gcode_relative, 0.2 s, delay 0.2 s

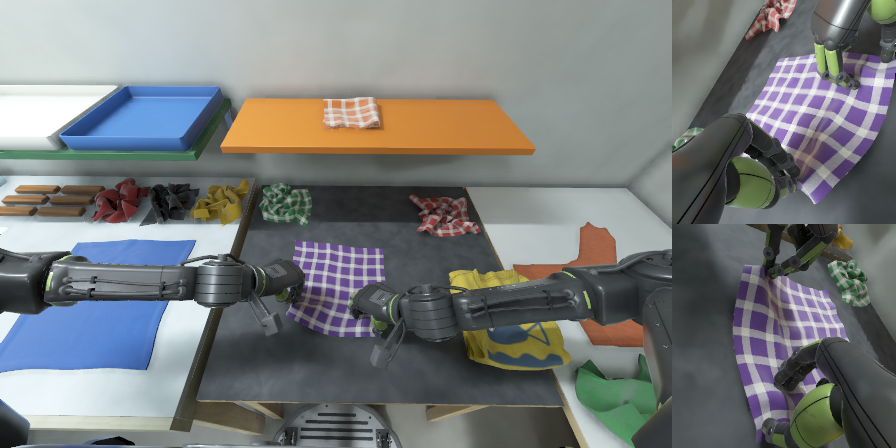R 326 -66 15, -1 -1 -100, 71 70 -1, 37, tips 15 20 124, 23 73 125, 6 73 125, -10 40 66, -21 39 60. L 363 107 48, 1 0 -100, -75 66 0, 0, tips 13 -40 125, 23 -51 125, 5 -49 126, -10 -43 56, -22 -42 51. Base. Camera 100 2 610, 66 1 -75, 2 -100 0

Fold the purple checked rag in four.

T1 G91 G1 X1.9 Y1.6 Z0.4 A0.0 B0.0 C0.0 S25.2
T1 M100 (thumb) 0.0 1.3 0.0
T1 M100 (index) 0.0 -1.6 0.4
T1 M100 (middle) 0.0 -2.8 0.4
